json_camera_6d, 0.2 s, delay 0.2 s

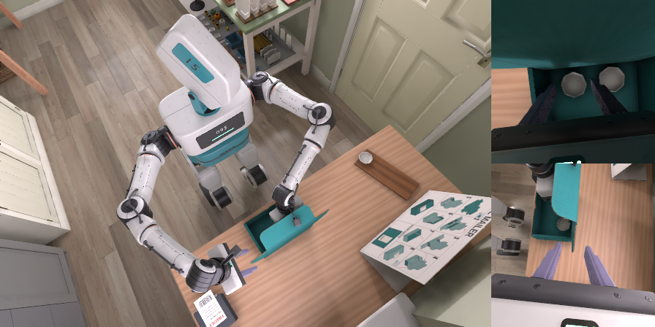R 10 323 877, 46 18 87, 47 78 -41, 50. L 188 259 1106, 23 58 78, -82 55 -16, 76. Base. Camera 1954, -9 -40 -91
{"right": {"position": [0.010, 0.323, 0.877], "rotation": [0.751, -0.599, -0.277, 0.472, 0.781, -0.409], "gripper": 0.050}, "left": {"position": [0.188, 0.259, 1.106], "rotation": [0.521, 0.601, -0.607, -0.821, 0.547, -0.164], "gripper": 0.076}, "base": [0.000, 0.000, 0.000]}

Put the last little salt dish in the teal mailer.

{"right": {"position": [0.009, 0.322, 0.877], "rotation": [0.751, -0.599, -0.277, 0.472, 0.781, -0.410], "gripper": 0.050}, "left": {"position": [0.198, 0.193, 1.050], "rotation": [0.549, 0.584, -0.598, -0.799, 0.577, -0.170], "gripper": 0.076}, "base": [0.000, 0.000, 0.000]}
